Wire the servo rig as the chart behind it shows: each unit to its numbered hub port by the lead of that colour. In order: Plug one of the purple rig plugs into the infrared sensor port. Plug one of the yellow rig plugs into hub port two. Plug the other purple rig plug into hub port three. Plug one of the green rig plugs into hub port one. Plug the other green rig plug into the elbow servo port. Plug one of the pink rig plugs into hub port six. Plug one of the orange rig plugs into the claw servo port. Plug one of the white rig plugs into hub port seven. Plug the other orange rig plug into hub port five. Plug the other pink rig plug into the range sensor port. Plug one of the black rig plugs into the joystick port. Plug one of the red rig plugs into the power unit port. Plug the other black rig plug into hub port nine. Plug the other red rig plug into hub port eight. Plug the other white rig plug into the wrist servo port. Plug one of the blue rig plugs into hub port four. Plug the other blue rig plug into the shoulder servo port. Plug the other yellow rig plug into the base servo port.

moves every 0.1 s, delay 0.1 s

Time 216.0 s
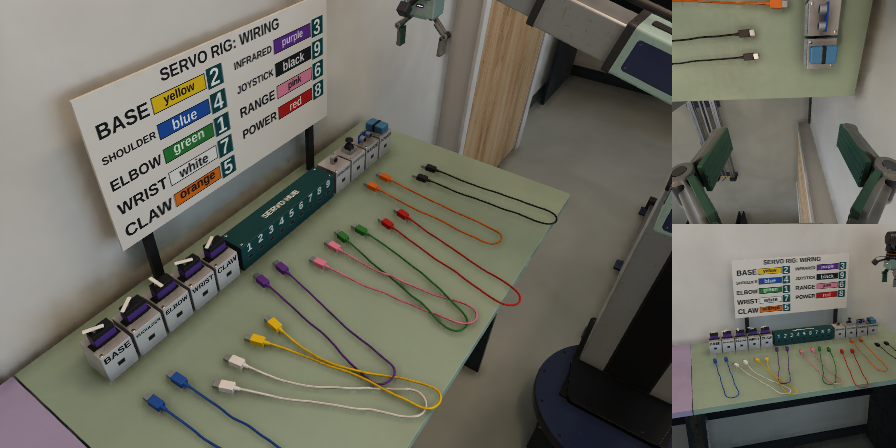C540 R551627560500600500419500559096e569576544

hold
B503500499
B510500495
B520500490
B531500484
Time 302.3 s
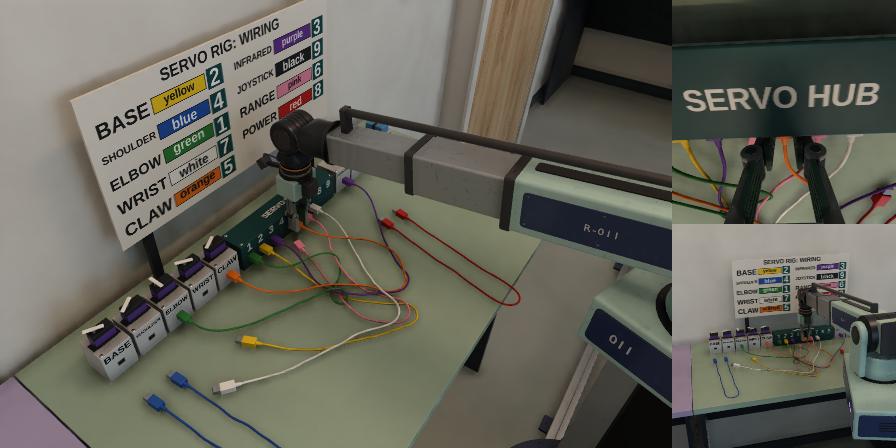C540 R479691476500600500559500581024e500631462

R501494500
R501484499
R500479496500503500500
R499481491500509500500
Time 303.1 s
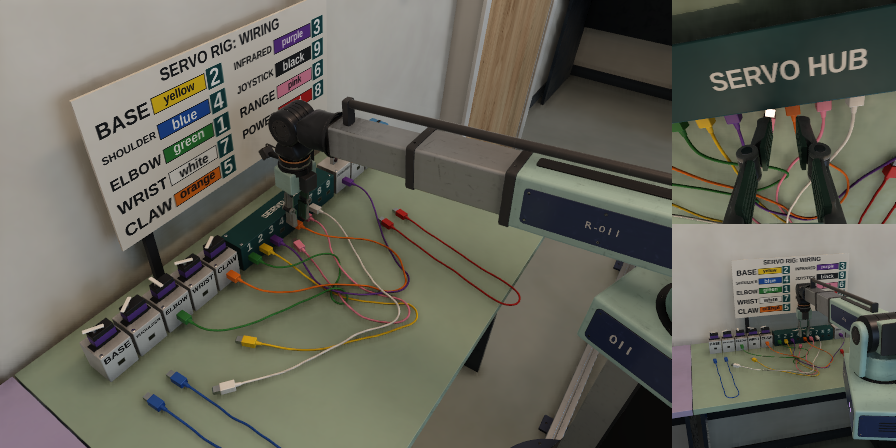C540 R479684472500600500570500571023e500624458

R500500485499514500500
R500500491499509500500
hold
R499500499500501500500
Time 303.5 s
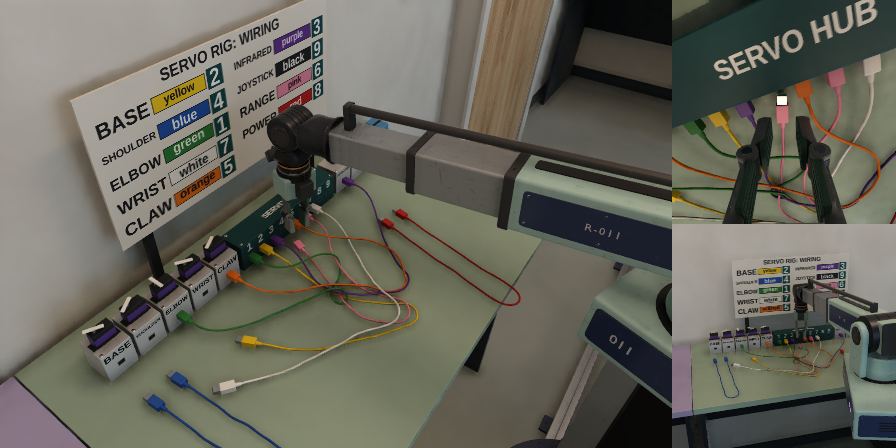C540 R479683467500600500582500557023e500624453

R500500500
hold
R501505499
R502513496
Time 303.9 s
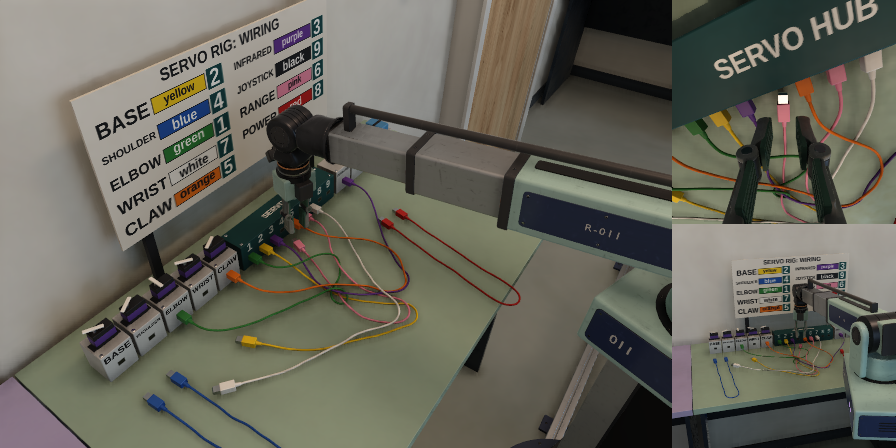C540 R479683467500600500583500556023e500624453

R502522494
R503528494
R502527496
R501523498
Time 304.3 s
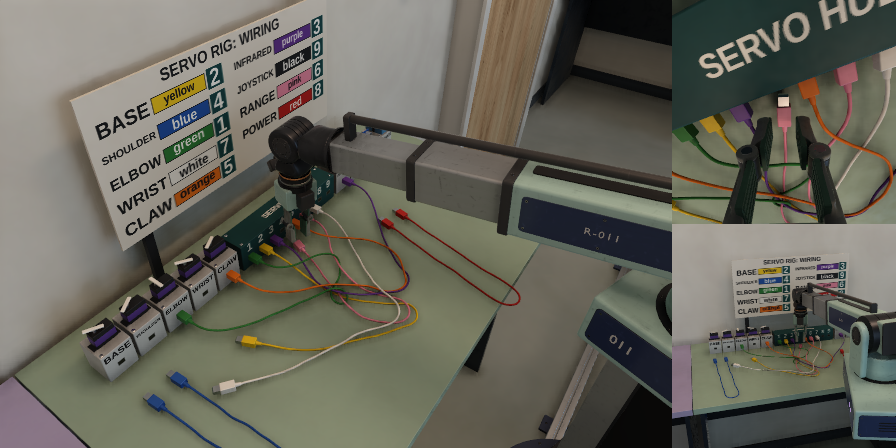C540 R480690465500600500582500557023e501630452

R500516499
R500508500
hold
hold
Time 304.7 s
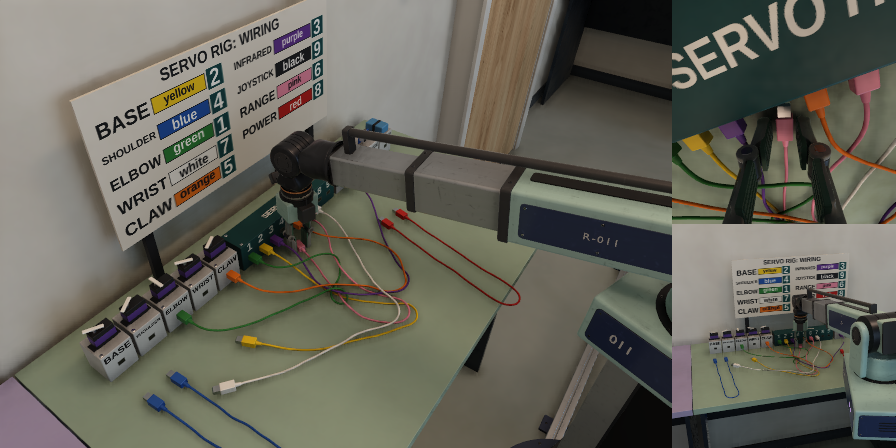C540 R480696465500600500582500557023e501635451

hold
R500500500500500500477
hold
hold
hold
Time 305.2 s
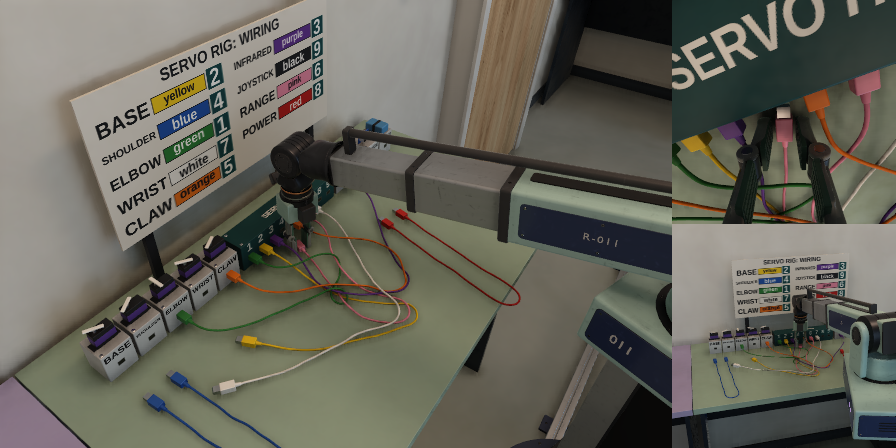C540 R480696465500600500582500557018e501635451

hold
hold
R500492500
R501478501500499500500
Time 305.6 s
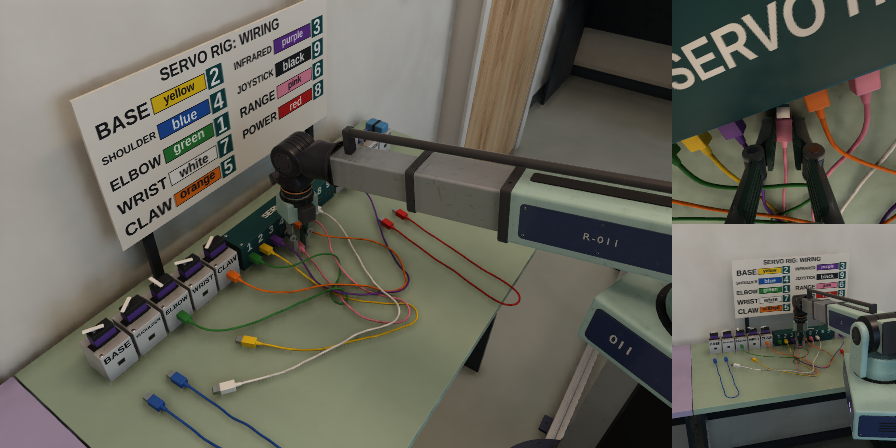C540 R480696465500600500582500557015e501635451

R506463507500498500500
R516455519500496500500
R527460532500495500500
R536471542500494500500
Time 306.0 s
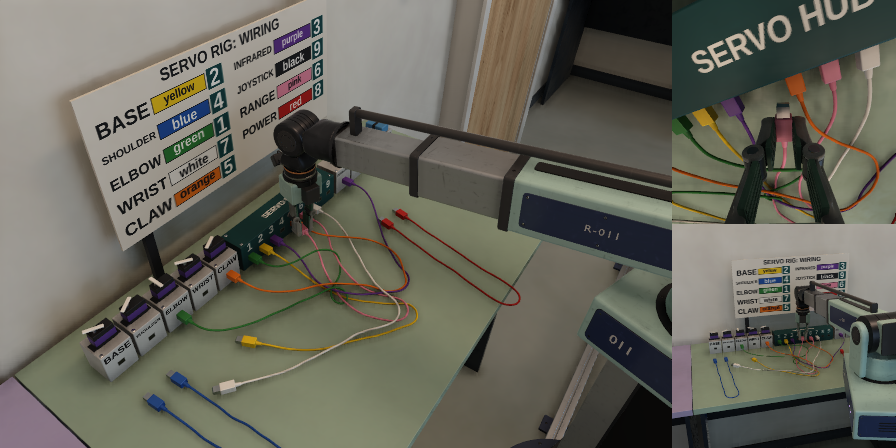C540 R483684468500600500581500559015e503626453

R541484548500494500500
R544493551500494499500
R545498553500493499500
R544500553501493499500
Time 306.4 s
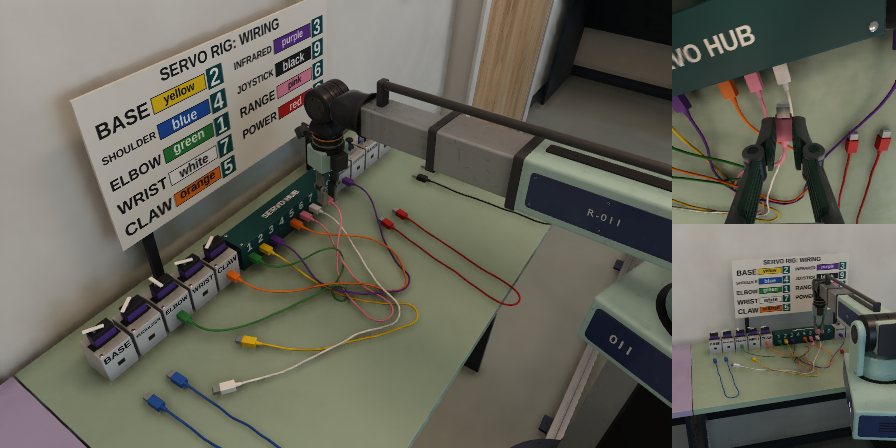C540 R498678485500600499576501565015e515619467

R543500554501493500500
R541500554501493500500
R540500556500493500500
R539500557500493500500
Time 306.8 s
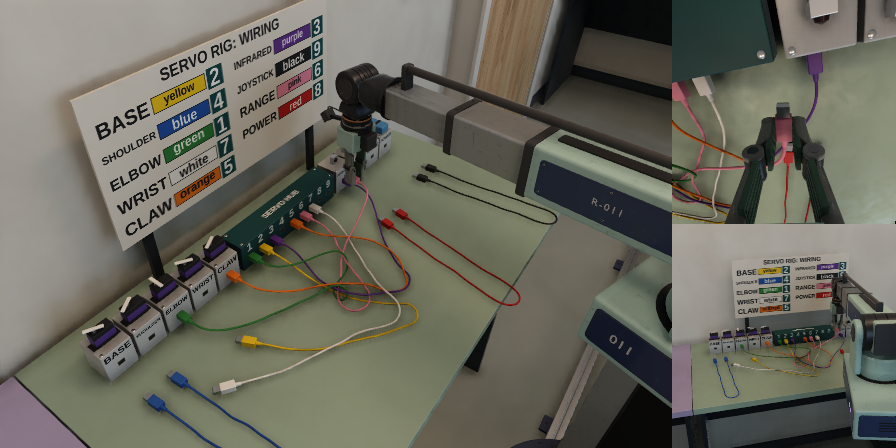C540 R513678504500600500570500571015e528619483

R538501557500493499500
R537502557501493499500
R534509556501494499500
R531518555501494500500
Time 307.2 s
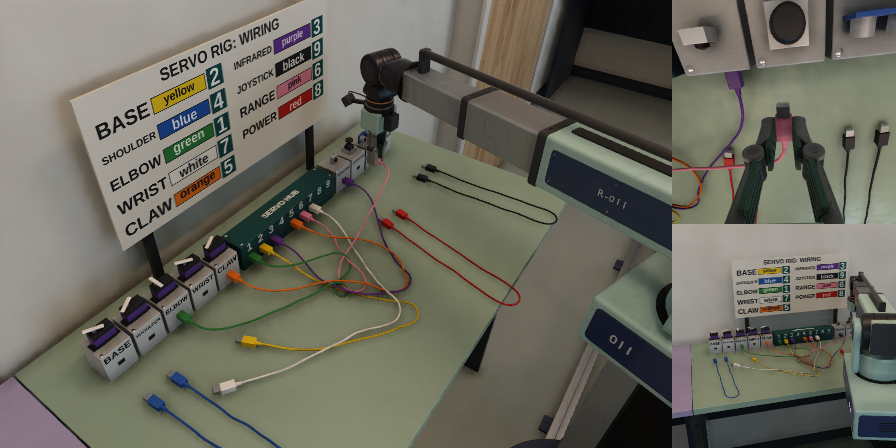C540 R526678524500600500564500577015e539620501

R522528545500495500500
R510533530
R501529515501498500500
R498518505501499500500
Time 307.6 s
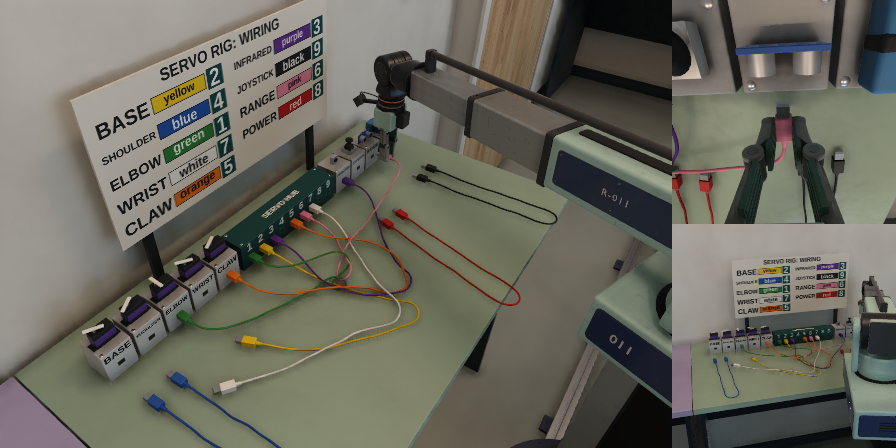C540 R533688539500600499560501580015e545627517

hold
hold
hold
R497500502
